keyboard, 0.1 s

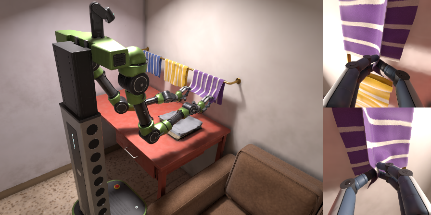R 393 703 1470, 73 -33 60, -25 -94 -21, 0, tips 0 -5 141, 12 7 145, -12 7 144. L 247 708 1647, 73 -32 60, 25 95 20, 0, tips 0 4 146, 12 -4 147, -12 -4 147. Base. Camera 1747, 2 47 88, 100 -4 0

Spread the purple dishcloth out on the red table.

-
